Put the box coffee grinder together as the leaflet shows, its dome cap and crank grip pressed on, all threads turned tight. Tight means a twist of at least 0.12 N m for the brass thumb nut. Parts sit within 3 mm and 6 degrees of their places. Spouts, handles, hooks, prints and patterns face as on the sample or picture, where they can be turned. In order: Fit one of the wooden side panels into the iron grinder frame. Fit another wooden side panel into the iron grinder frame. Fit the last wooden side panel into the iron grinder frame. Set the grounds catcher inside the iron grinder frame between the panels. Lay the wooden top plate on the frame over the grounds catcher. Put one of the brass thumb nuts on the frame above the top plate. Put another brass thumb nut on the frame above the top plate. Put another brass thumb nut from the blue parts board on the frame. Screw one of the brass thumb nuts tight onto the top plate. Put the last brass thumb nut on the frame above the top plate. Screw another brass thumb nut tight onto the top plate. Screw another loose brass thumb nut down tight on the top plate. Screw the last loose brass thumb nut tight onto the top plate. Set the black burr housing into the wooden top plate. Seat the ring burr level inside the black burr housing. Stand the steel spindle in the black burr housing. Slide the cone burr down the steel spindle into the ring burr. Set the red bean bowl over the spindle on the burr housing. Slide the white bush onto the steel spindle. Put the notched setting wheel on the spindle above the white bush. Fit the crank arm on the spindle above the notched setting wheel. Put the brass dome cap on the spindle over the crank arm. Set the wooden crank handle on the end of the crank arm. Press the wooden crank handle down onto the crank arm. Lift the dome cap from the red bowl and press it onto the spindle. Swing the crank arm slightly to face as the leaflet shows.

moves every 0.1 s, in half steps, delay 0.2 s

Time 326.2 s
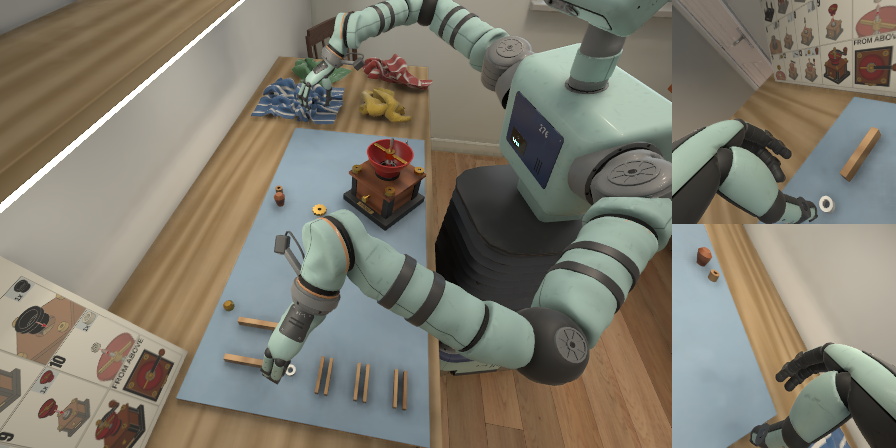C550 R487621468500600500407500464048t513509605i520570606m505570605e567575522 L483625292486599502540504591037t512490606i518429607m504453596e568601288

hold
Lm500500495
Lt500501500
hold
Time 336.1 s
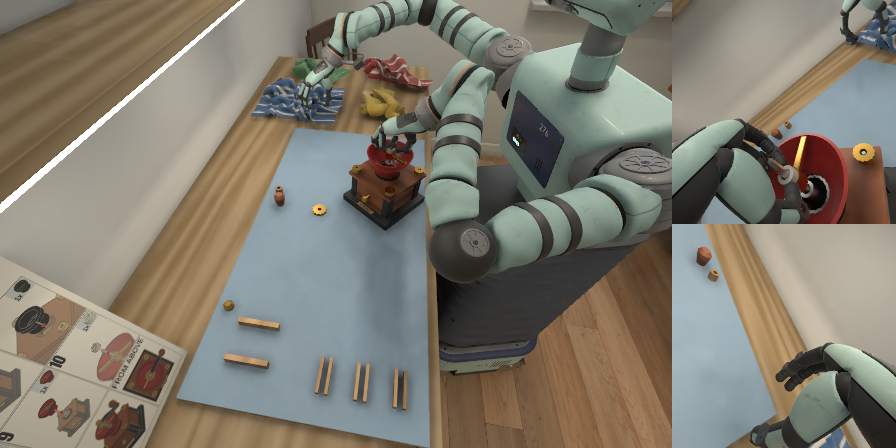C550 R487621468500600500407500465048t513509605i520570606m505570605e567574522 L530609395494599513600507493011t514478590i515447592m505462553e548594319

Lm500500505
L502488498m500500504
L502474498m500501504
L502454498
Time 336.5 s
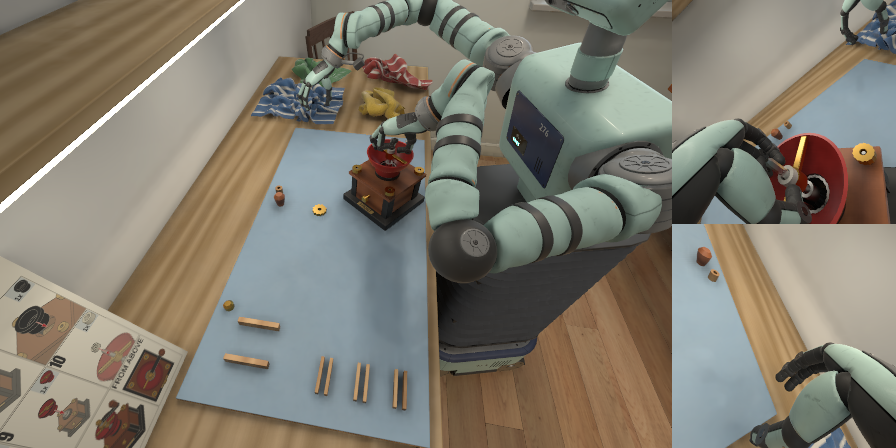C550 R487621468500600500407500465048t513509605i520570606m505570605e567574522 L530609395494599513600507493015t514480590i514442592m505463559e548594319

L502436498e498452504
L504426498e498448506
L504424498e502444506
L502434498e504452504
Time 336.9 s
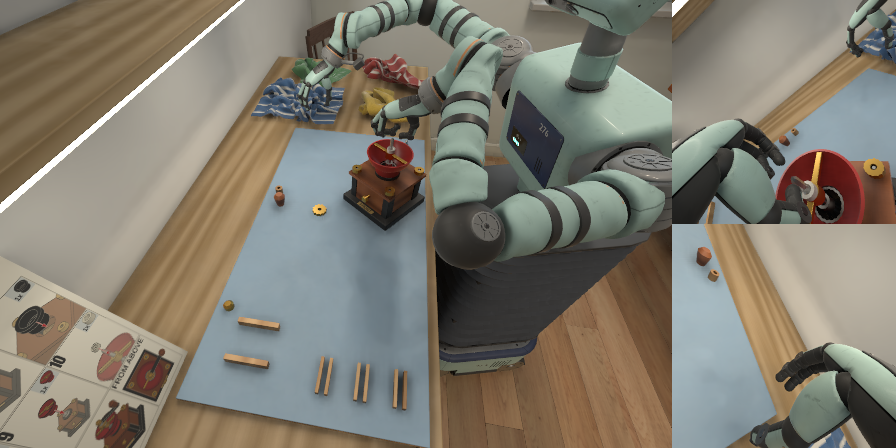C550 R487621468500600500407500465048t513509605i520570606m505570605e567574522 L530598395494599513600507493014t514480590i514442592m505464562e547586319

L504452498e504468504
L504472498
L502486498
hold
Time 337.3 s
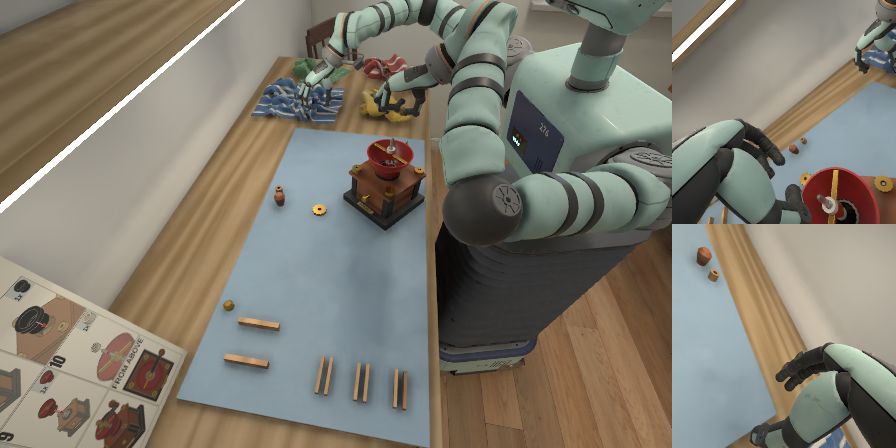C550 R487621468500600500407500465048t513509605i520570606m505570605e567574522 L530586395494599513600507493014t514480590i514442592m505464562e548574320

hold
hold
hold
L500498498498504498500
L492500498494510494500
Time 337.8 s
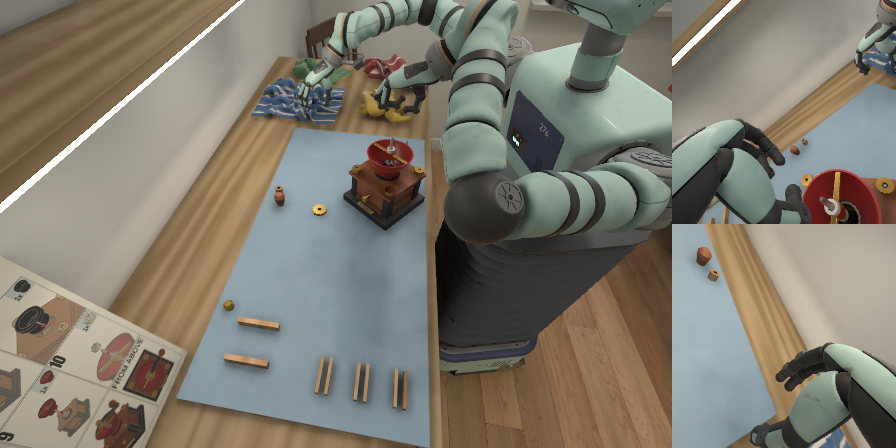C550 R487621468500600500407500465048t513509605i520570606m505570605e567574522 L530585395494599513600507493014t514480590i514442592m505464562e549573320

L484502499492518492500e494520508
L476504499488526490500e492528508
L468508497486534486500e492532512
L462512495487540484500e492536512
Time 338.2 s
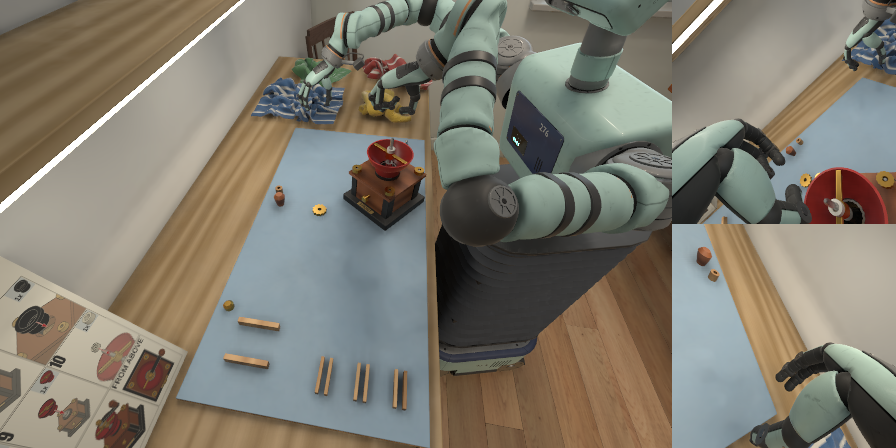C550 R487621468500600500407500465048t513509605i520570606m505570605e567574522 L528586395499600509599502485014t514480590i514442592m505464562e548575321

L458516493489546484500e492542514
L452524490490554486500e493546516
L447530486494558488500e495548516
L445540484500560490500e497550518
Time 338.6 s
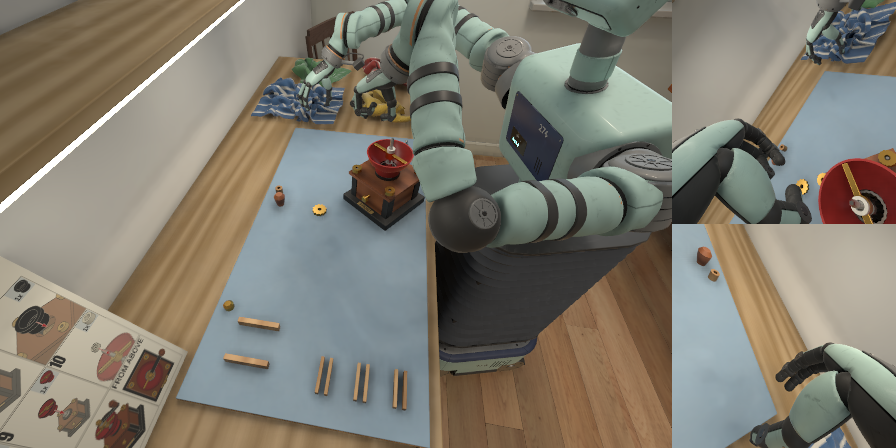C550 R487621468500600500407500465048t513509605i520570606m505570605e567575522 L518590394513599496587487452014t514480590i514442592m505464562e546582324

L443546482504562494500e499550518
L445554480508562498500e501550518
L449562480512558502500e501548518
L455564481514552504500e503544518
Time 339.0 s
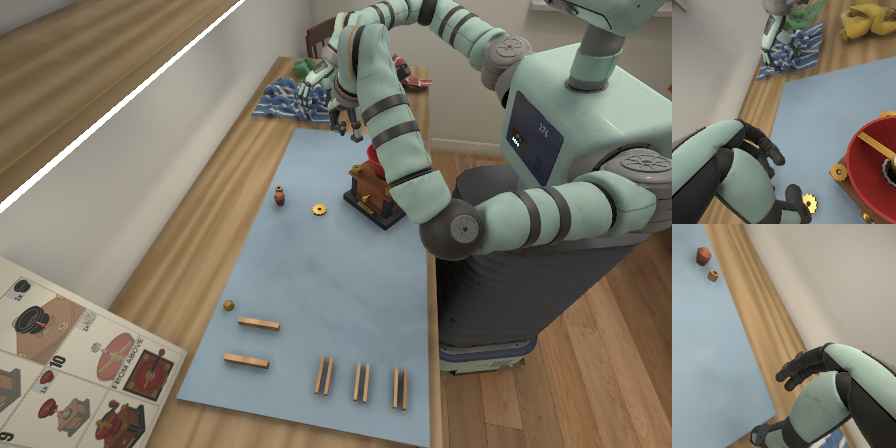C550 R487621468500600500407500465048t513509605i520570606m505570605e567574522 L507598391517598489560481422014t514480590i514442592m505464562e545592327

L463564483516546505500e503540516
L469560485516540507500e504534514
L476554487514534508500e507528516
L484544491512526508500e504522512
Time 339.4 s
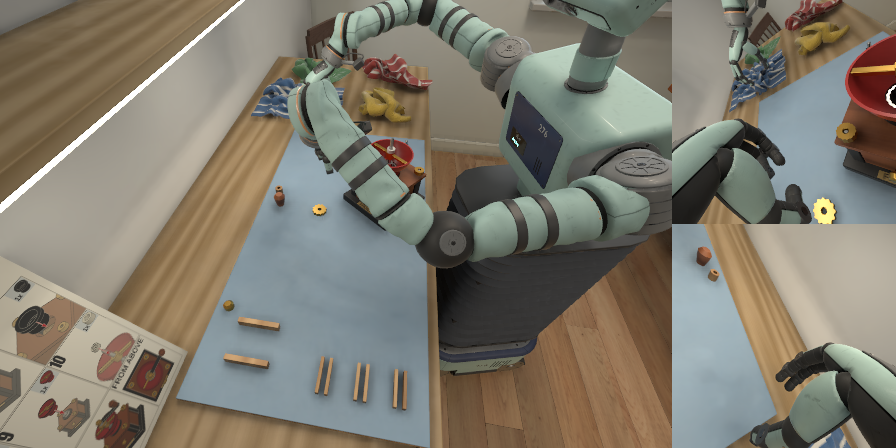C550 R487621468500600500407500465048t513509605i520570606m505570605e567575522 L496613388513599494525491403014t514480590i514442592m505464562e546602330

L492532494510518508500e502516508
L496518494506510504500
L500506496
L504500498500500502500
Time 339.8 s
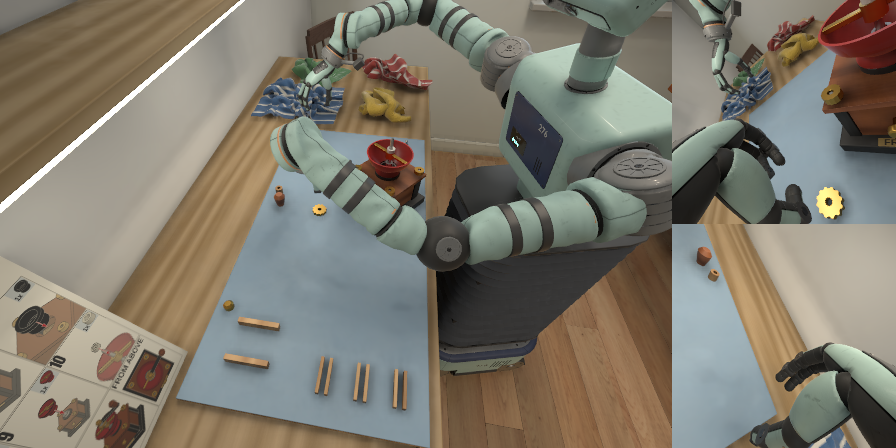C550 R487621468500600500407500465048t513509605i520570606m505570605e567575522 L491624386508600502503502400014t514480590i514442592m505464562e547607332

L504496498
hold
Lt500501500i500498500
L502510498t499507501i499493500
L502526498t498509501i499491500
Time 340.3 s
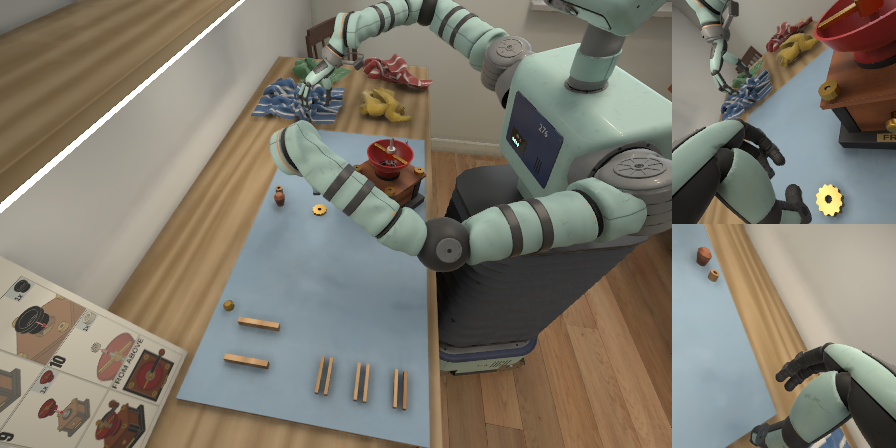C550 R487621468500600500407500465048t513509605i520570606m505570605e567574522 L491625386507600503503503400014t514480590i514442592m505464562e547608332

L504542500t498508500
L504554500
L504550498t500501499
L504534498
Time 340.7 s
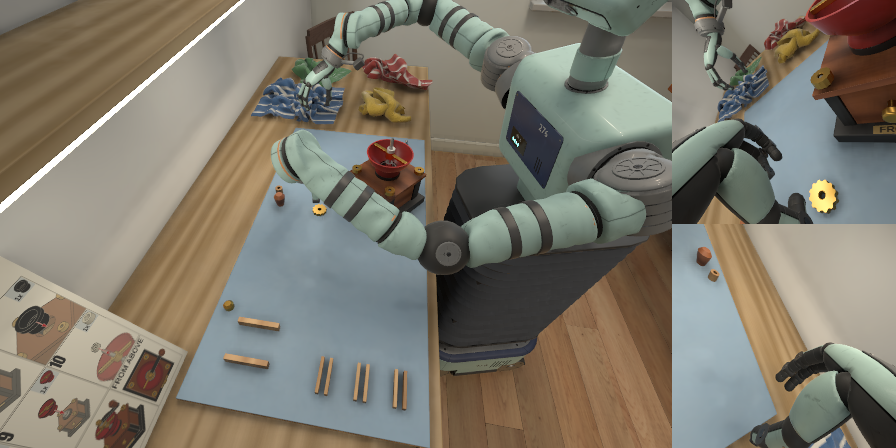C550 R487621468500600500407500465048t513509605i520570606m505570605e567574522 L491629386507600503503503400025t513487591i514435592m505464562e548611332

L504518498
hold
hold
hold
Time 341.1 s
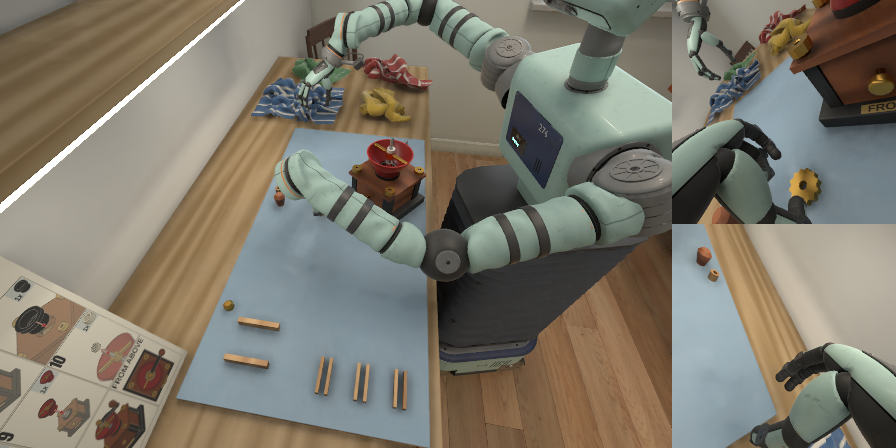C550 R487621468500600500407500465048t513509605i520570606m505570605e567574522 L491639386507600503503503400028t513489590i513433592m505464562e550616333

L502512498
L502526498t500498500i500503500
L502530498t501495500i500505500
L504526498i500505500
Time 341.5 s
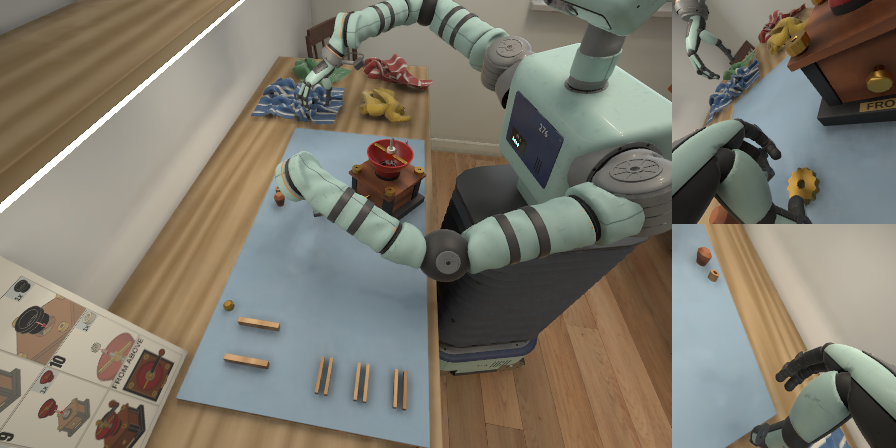C550 R487621468500600500407500465048t513509605i520570606m505570605e567574522 L491641386507600503503502400028t513489590i513433592m505464562e550617333

L504514498t501496500i501505500
Li500505500
Lt500498500i501505500
Lt499502500i500501500
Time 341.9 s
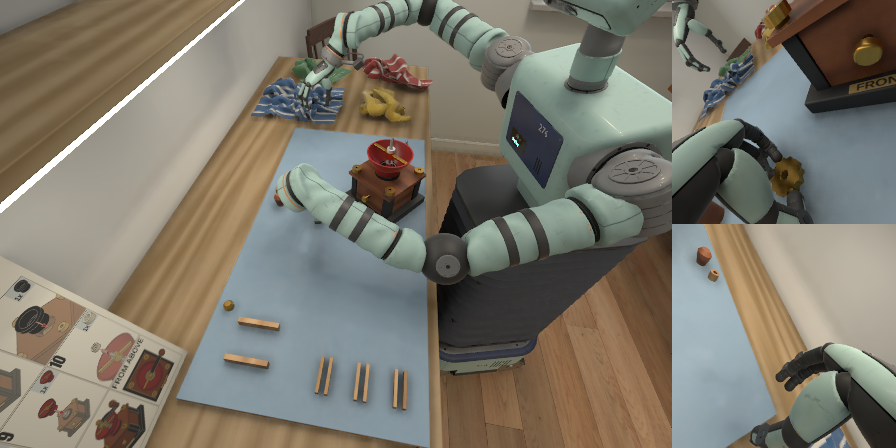C550 R487621468500600500407500465048t513509605i520570606m505570605e567574522 L491647386507600503503502400022t513485590i514437592m505464562e551620333

Lt499500500i500502499m500500499
Lt500497499i501504498m500500497
Lt500495499i501505498
Lm500500497
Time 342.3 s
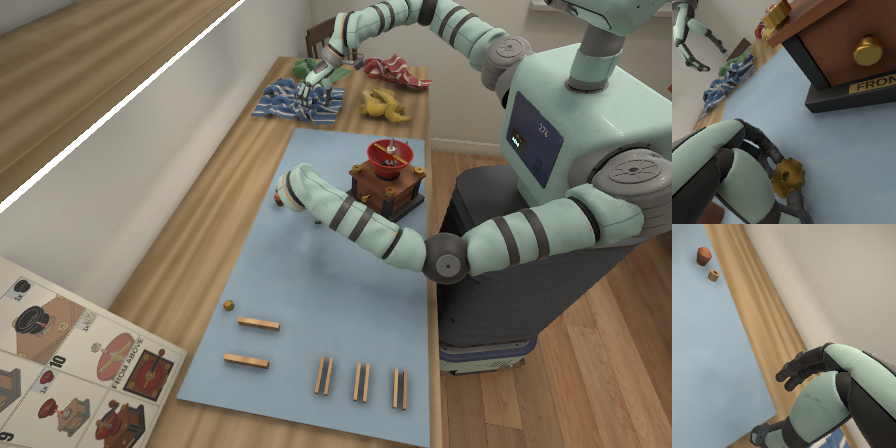C550 R487621468500600500407500465048t513509605i520570606m505570605e567575522 L491647386507600503503502400020t513485590i514441592m505464562e551620333

Lt501494499i501507498m500500497
hold
L504494500m500500497
L504480500500498500500
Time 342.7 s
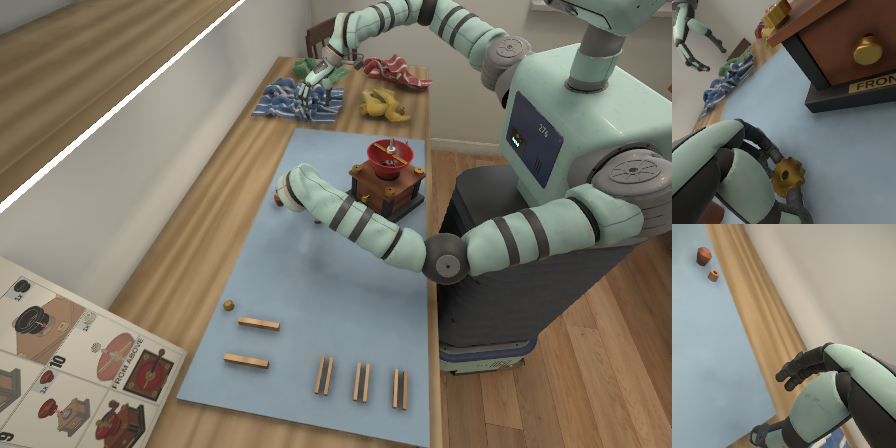C550 R487621468500600500407500464048t513509605i520570606m505570605e567574522 L491647386507600503503502400018t514483590i514441591m505464558e551620333

L504462498500496500500
L512438500500490500500t499495498m500500498
L522420501500482500500
L528418503500474500500
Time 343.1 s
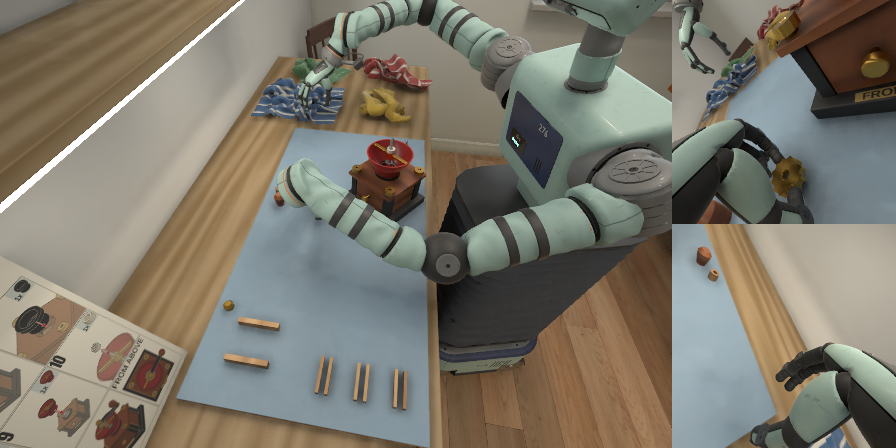C550 R487621468500600500407500465048t513509605i520570606m505570605e567574522 L491644386507600503504502400018t515483591i514441592m505464556e551618333

L534422507500468502500m500499499
L538430507500466502500
L538436507500466500500e501486478
L536442507500466498500
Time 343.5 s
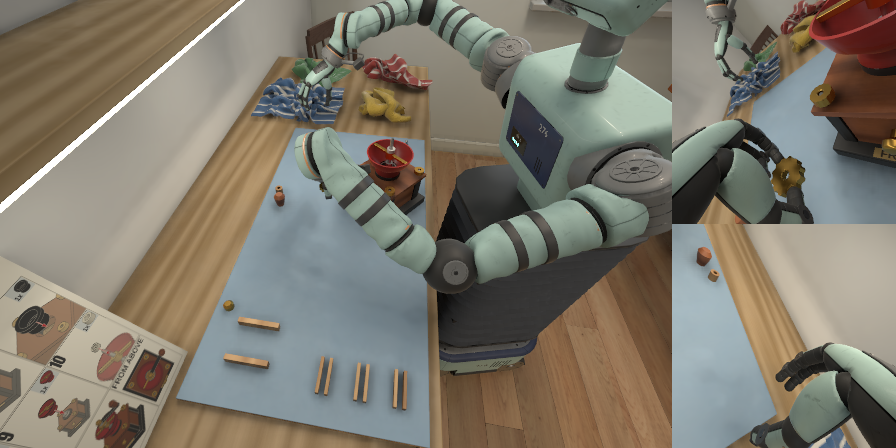C550 R487621468500600500407500465048t513509605i520570606m505570605e567574522 L497626387505600503523502403018t514482591i514441592m505463554e551615325

L534446507500466500500
L536450507500466500500
L536452507500466500500
L536454507502466500500
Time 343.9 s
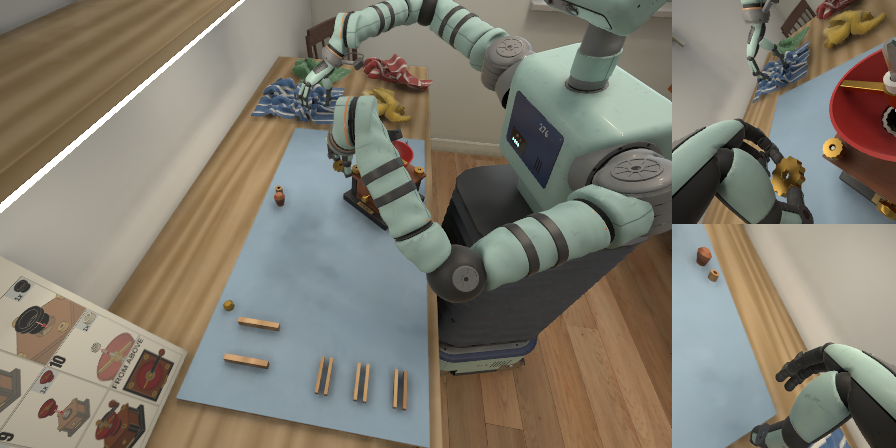C550 R487621468500600500407500465048t513509605i520570606m505570605e567574522 L504613389503600504548502412018t514482591i514441592m505463553e551610320

L536454507502466500500
L536456505500464500500
L536458507500464500500e494450496
L536460509502466498500
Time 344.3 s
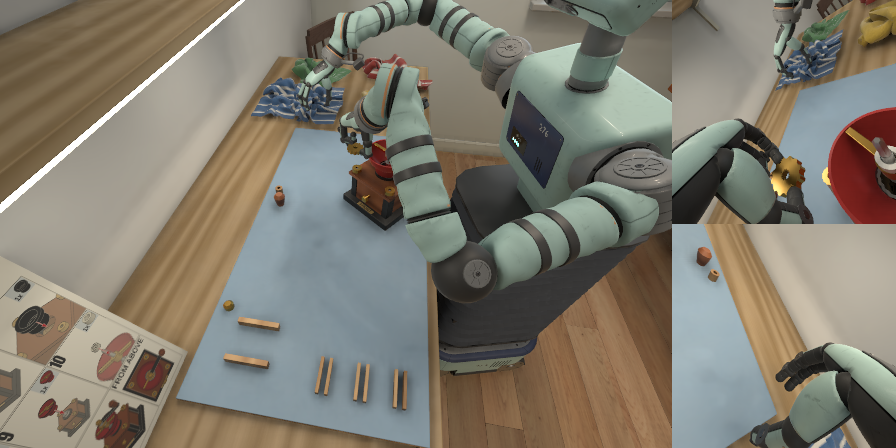C550 R487621468500600500407500464048t513509605i520570606m505570605e567574522 L511605391502600505567502426018t514482591i514441592m505463553e550601315

L536462507502466498500
L536466507502466500500
L536470507500466500500
L538478507500466498500
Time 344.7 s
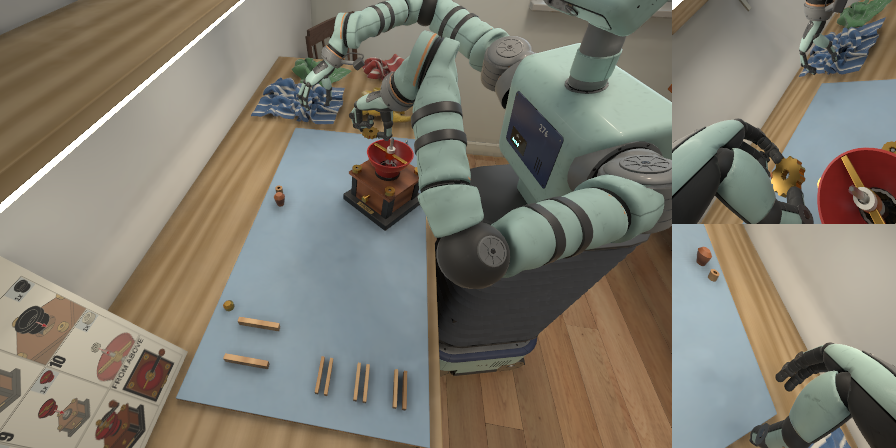C550 R487621468500600500407500465048t513509605i520570606m505570605e567575522 L518597393501600505584502446018t514482591i514441592m505463553e549588314

L536488505502466500500
L532508505502468500500
L528526505502474500500e498484512
L518532503502484500500
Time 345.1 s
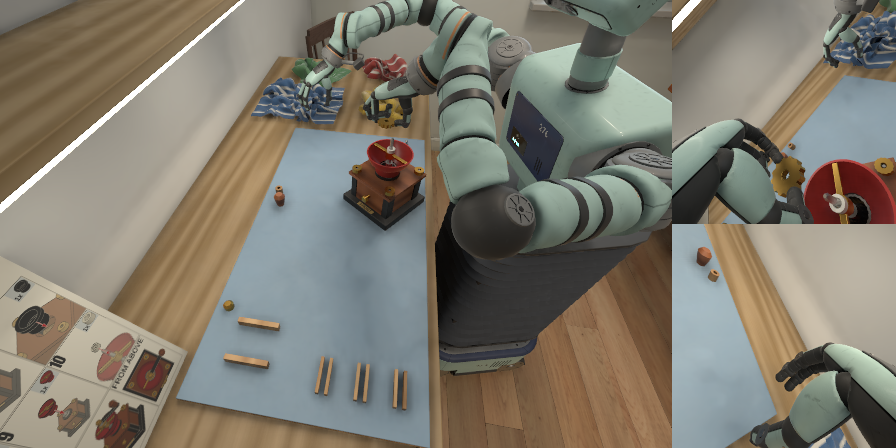C550 R487621468500600500407500464048t513509605i520570606m505570605e567575522 L527592395499600506596503473018t514482591i514441592m505463553e550573315

L508530500
L504516498
hold
L504496498500500500500
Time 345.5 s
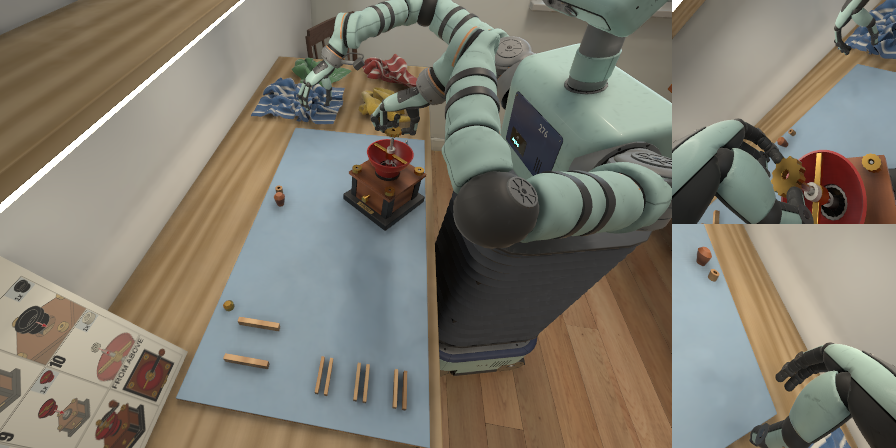C550 R487621468500600500407500465048t513509605i520570606m505570605e567575522 L530598396498600507599503486018t514482591i514441592m505463553e550571316

hold
hold
L502498498500502500500
L502500498498504500500
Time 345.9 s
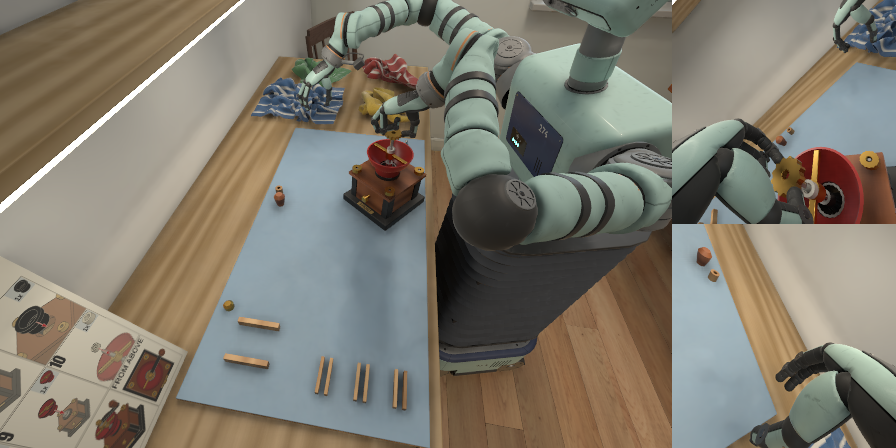C550 R487621468500600500407500464048t513509605i520570606m505570605e567575522 L531599396498600507599503486018t514482591i514441592m505463553e550572316

L502504498498504502500
L504510498498504502500
L504520498
L502526498
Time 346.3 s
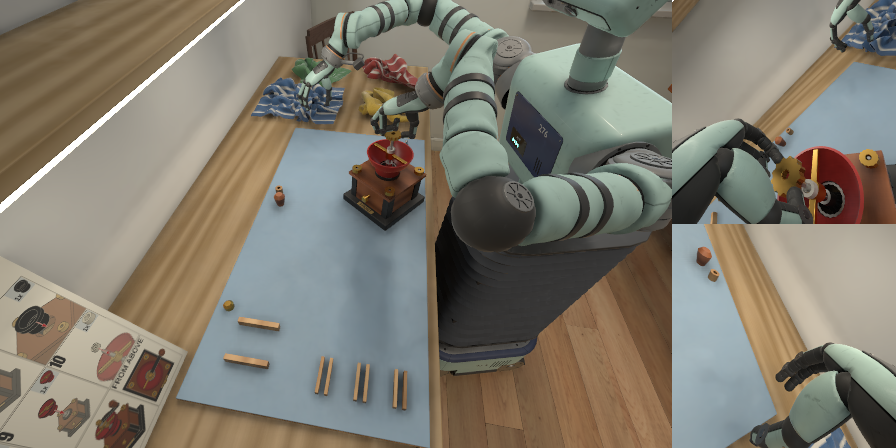C550 R487621468500600500407500465048t513509605i520570606m505570605e567575522 L530600396498600506599503484018t514482591i514441592m505463553e550573316

L502522498
L504516498
L504508498
hold
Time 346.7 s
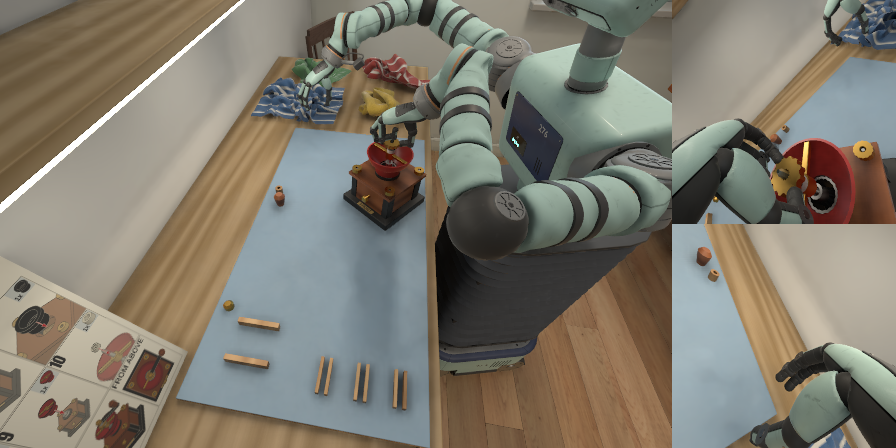C550 R487621468500600500407500465048t513509605i520570606m505570605e567575522 L530605396498600505598503483018t514482591i514441592m505463553e549576316

hold
hold
Lt499498499i500504499
Lt500501500i500501500
Li500499500
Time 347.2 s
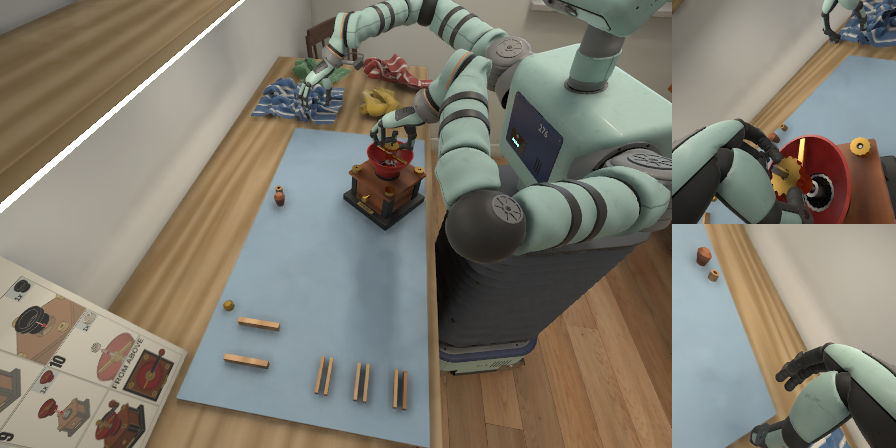C550 R487621468500600500407500465048t513509605i520570606m505570605e567575522 L531607396498600505598503483018t514482591i514441592m505463553e549577316

Lt500502500i500498500
Lt500502500i500498500
Lt500503500i500497500
hold
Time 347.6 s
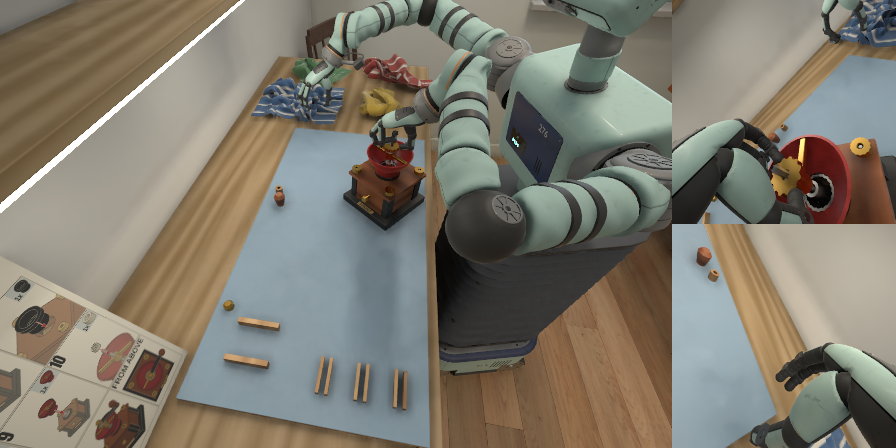C550 R487621468500600500407500465048t513509605i520570606m505570605e567575522 L531607396498600505598503483021t514484591i514439592m505463553e549577316

Lt499501500m500501504
Lm500500505
Li499499499m500500505
R504488498500498500500t500505500i500495500m500495500 L502488498t499501500i499497499m500500505
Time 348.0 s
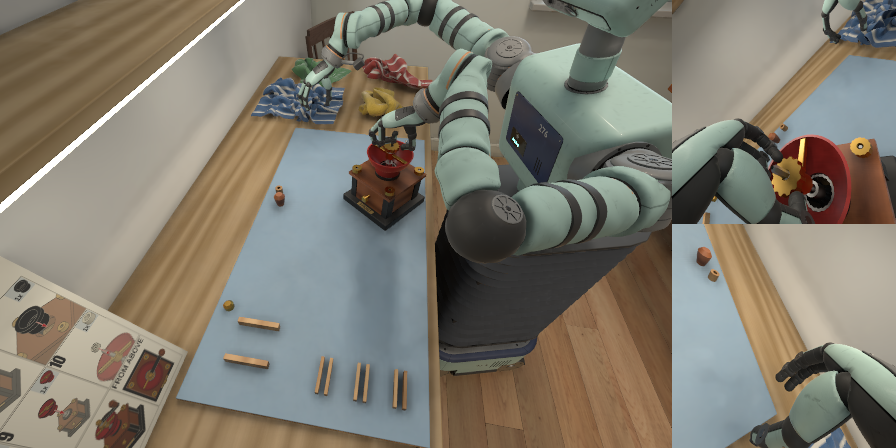C550 R487621468500600500407500465048t513509605i520570606m505570605e567575522 L531607396498600505598503483024t514486591i514436592m505463554e549577316

R508472496500496500500 L502472498m500500504e500494504
R516460489500490500500t500505500i500495500m500495500 L504452496
R525458483500478500500t500504500i500495500m500495500 L502434492
R533464477500470500500t500502500i500498500m500499500 L493442468m500500501
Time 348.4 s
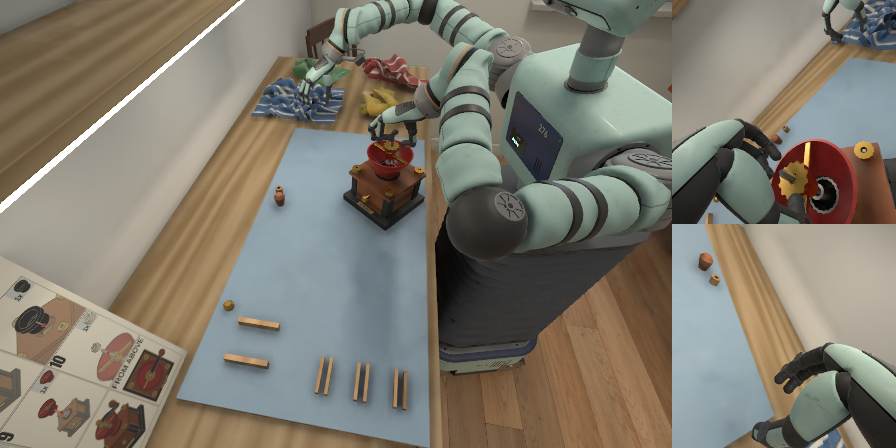C550 R487618468500600500407500463042t513512605i520566606m505566605e568574522 L530604395498600505598503483026t513487591i513434591m505463561e549576316

R537474475500466500500t500510498i499494499m500495499 L482470431
R537484473502464500500t500501500i500498500m500499500 L473496407498498498500e529538425
R537488471500464500500t500509498i500494499m500494499 L473510401e534550427
R537494473500464498500t500497500i500502500m500501500 L473514403e538552433
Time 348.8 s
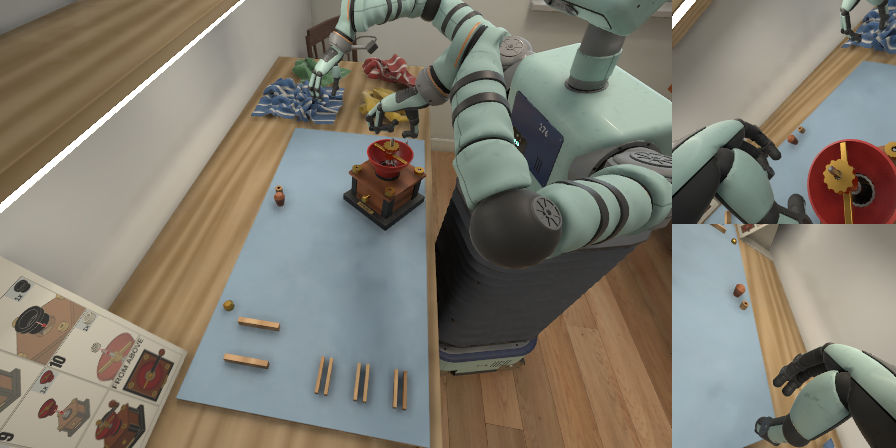C550 R495611463500600500419500442030t513519604i520561605m505562605e570572523 L527594385498600505598503483026t513487591i513433591m505463562e553571309

R539496477500466498500i500502500 L473516405498500500500e542548439
R539498477500466500500 L473516405496500500500e546546440
R539500475500464500500t500498501 L475518405e546542450
R539502475500464498500 L473518405498498500500e546542454
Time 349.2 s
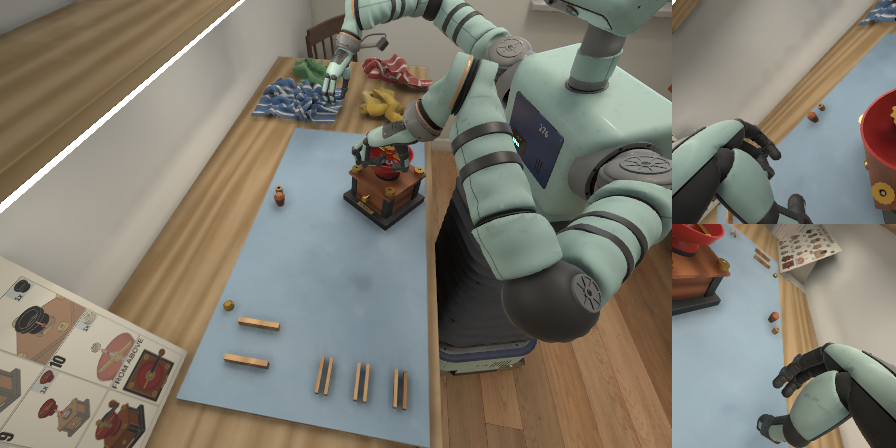C550 R503611457500600501437500422030t513518604i520561605m505561605e571572523 L520598364499600504599502483027t513487591i513433591m505463562e562582294

R539504475500464498500 L473520405498498500500e545538462
R537506475500464500500 L473520405e543536469
R537506475498466500500 L473518405498500500500e539532475
R539506475500466498500 L473520407496498500500
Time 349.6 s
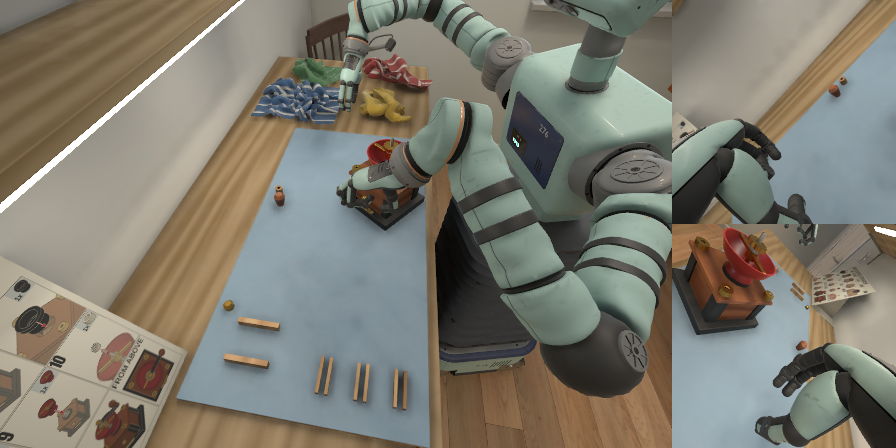C550 R511612452499600501461501408032t513517605i520561605m505562605e571573524 L514602343499600503599501484027t513487591i513433591m505463562e573591283

R539506477500464498500 L473520407
R537508477500464500500 L475518411
R537510475500464500500 L477516419498500498500
R539510475500464498500 L482512437e506518500
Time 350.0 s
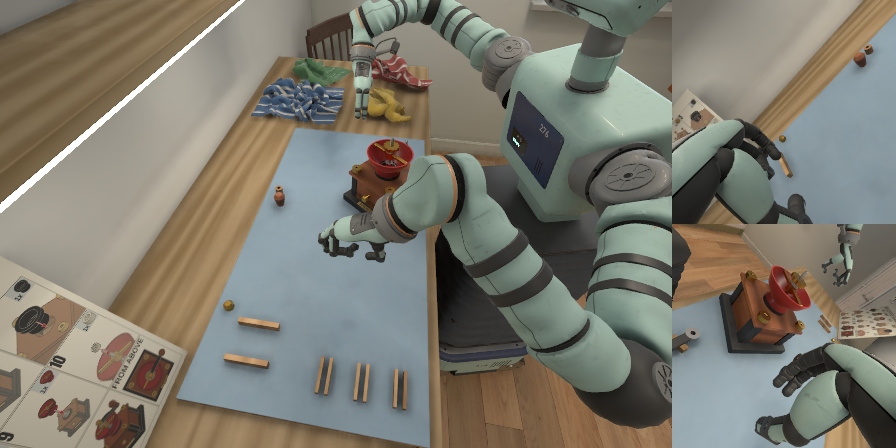C550 R519614446500600501487501401032t513517605i520561605m505562605e569574523 L507607322499600501599501484027t513487591i513433591m505463562e582597277

R539510477500466498500 L489508456
R539510477500466500500 L493504474
R539512477500464500500
R539514477500464500500
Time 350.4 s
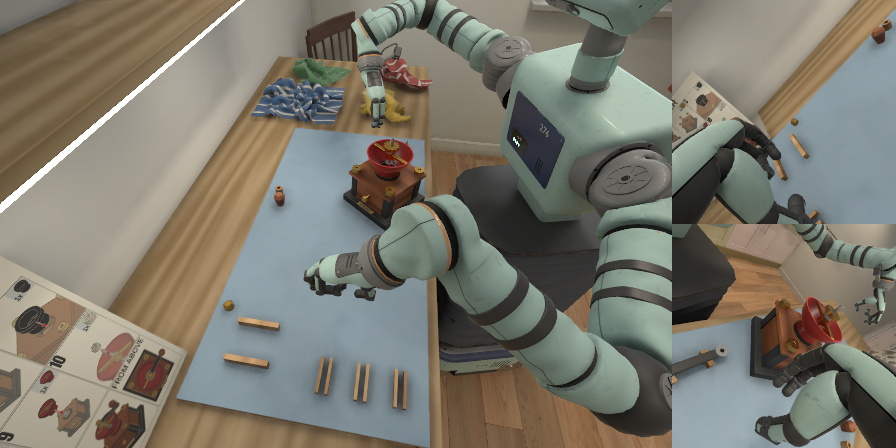C550 R527617440500600501514501401032t513517605i520561605m505562605e566577521 L504610309500600501599500484027t513487591i513433591m505463562e585600276

R537514477500464500500
R537514477500464498500
R539518477500466498500
R539522475498466500500e473518479
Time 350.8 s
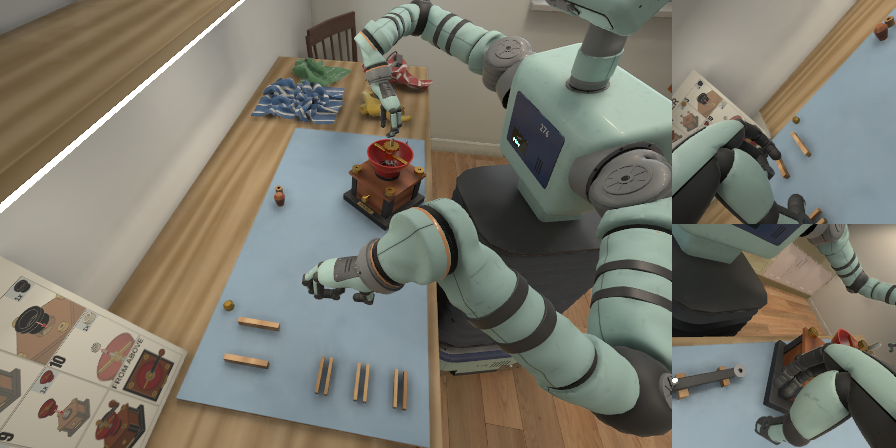C550 R534620436499600501538501408032t513517605i520561605m505562605e561580518 L503610308500600501599500484027t513487591i513433591m505463562e585600276

R539524477498464500500e471518475
R537528477500466500500
R533534479500470500500
R526536485500476500500
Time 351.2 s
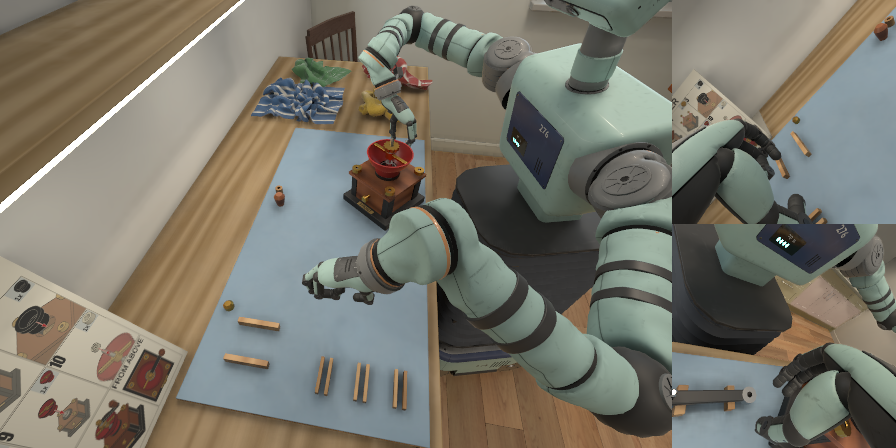C550 R542625430500600500562500421032t513517605i520561605m505562605e555584513 L503610308500600501599500484027t513487591i513433591m505463562e585600276

R516534491500486500500
R510524498500494500500
R506510500
hold
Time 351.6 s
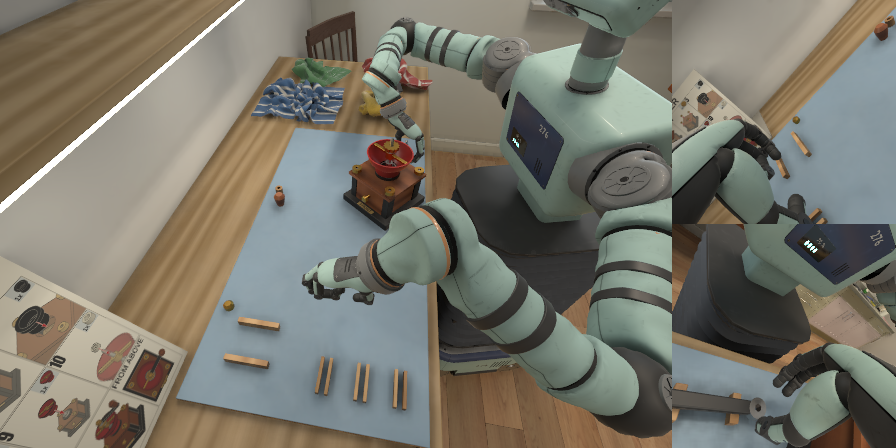C550 R548634426500600500575500434032t513517605i520561605m505562605e550590509 L503610308500600501599500484027t513487591i513433591m505463562e585600276

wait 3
R500498502
R500498504 L502496504
R500498504
hold
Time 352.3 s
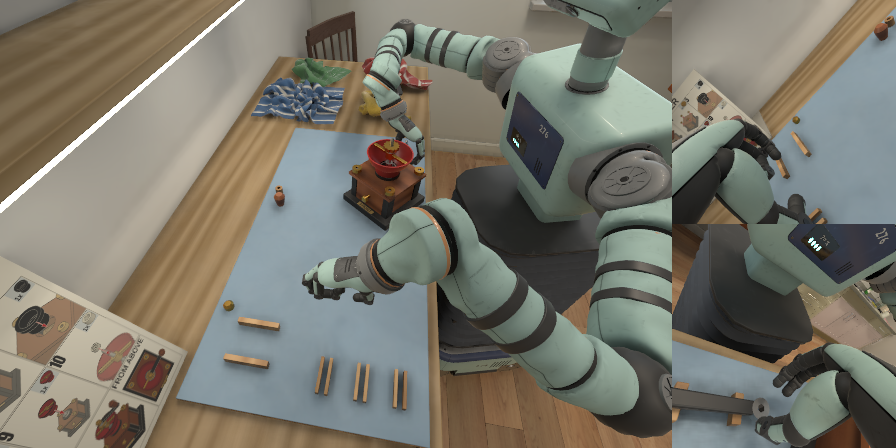C550 R548635426500600500575500434032t513517605i520561605m505562605e550591509 L503610308500600501599500484027t513487591i513433591m505463562e585600276

hold
R502508502500498500500
R504520502t500504500i500498500m500498500
R504522500t500506500i500495500m500496500
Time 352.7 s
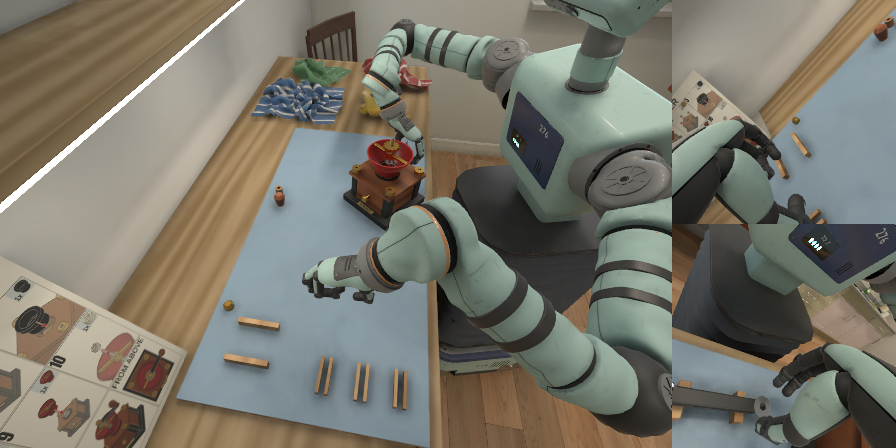C550 R548635427500600500575500434032t513517605i520561605m505562605e550591509 L503610309500600501599500484027t513487591i513433591m505463562e585600276

R502518500m500496500
R502510502t500505500i500495500m500496500
Rt500504500i500495500m500496500
Rt500504500i500495500m500496500
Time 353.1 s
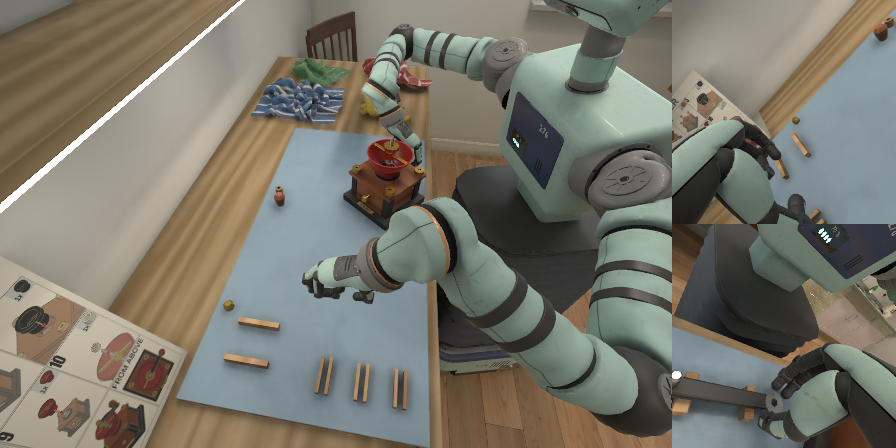C550 R548640427500600500576500435024t513522605i520558605m505559605e550594509 L503610309500600501599500484027t513487591i513433591m505463562e585600276

Rt499505500i500495500m500496500
Rt499500500i500499500m500496500
Ri500501500m500496501
Rt501507498i499496499m500499499
Rt502518494i499492497m500495497
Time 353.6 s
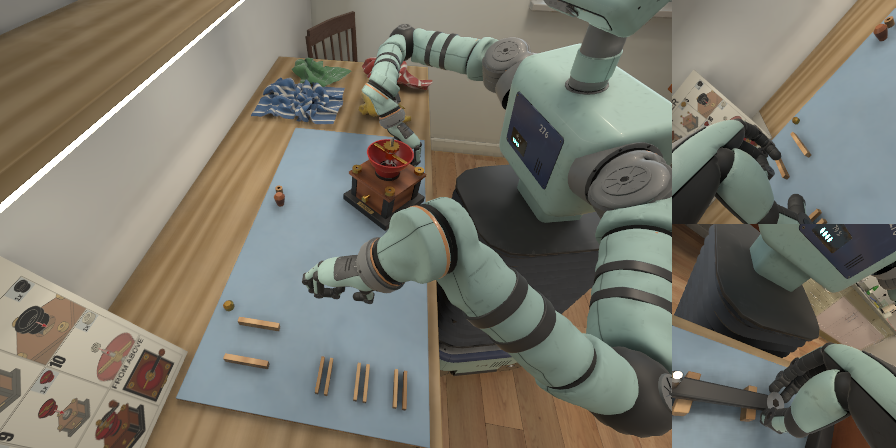C550 R548640427500600500576500435016t513525605i520553606m505554605e550594509 L503610309500600501599500484027t513487591i513433591m505463562e585600276

hold
Rt502518494i499491497m500493497
Ri498491497m500492497
R502494500
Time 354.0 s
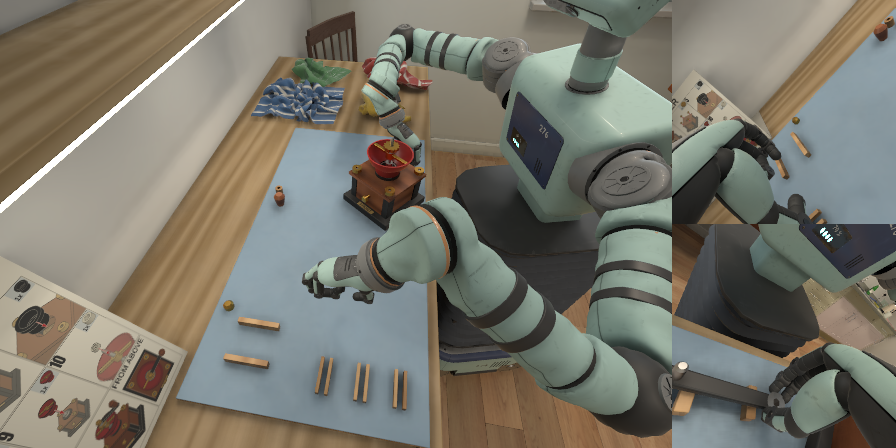C550 R548640427500600500576500435013t513527604i520552605m505553605e550594509 L503610309500600501599500484027t513487591i513433591m505463562e585600276

R502478500500502500500t501517494
R500460498500506500500
R498442492500516502500
R496430488500526500500
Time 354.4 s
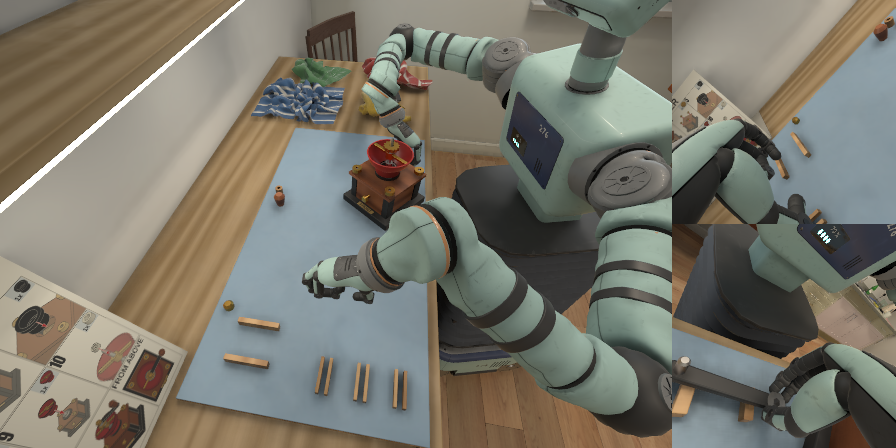C550 R548639427500600500575500434012t514528604i520552605m505553605e550593509 L503610309500600501599500484027t513487591i513433591m505463562e585600276

R493434484498532500500t501519493i499490497m500491496
R491440482498536500500t501522491i498488496m500490495
R491448482498536500500t502524490i498487496m499489495
R491454482498536500500
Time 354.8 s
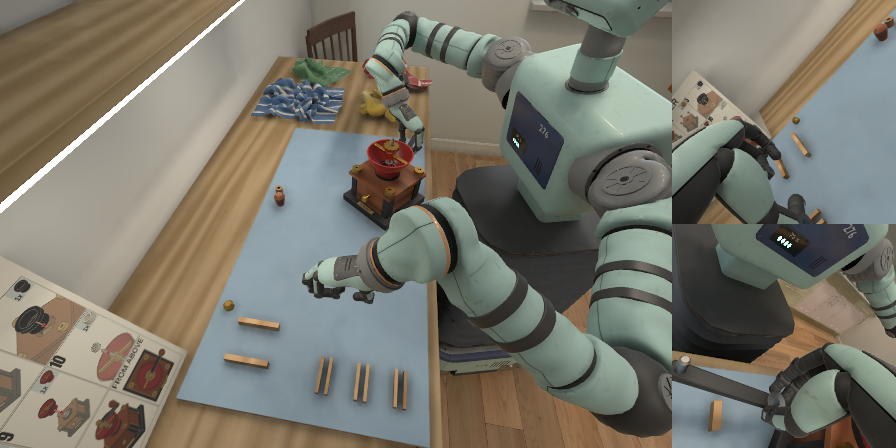C550 R546625424499600500563501422012t514528604i520552605m505553605e551585510 L503610309500600501599500484027t513487591i513433591m505463562e585600276

R491456482498536500500
R493458482498536500500
R493462482500536500500
R491464482500538500500
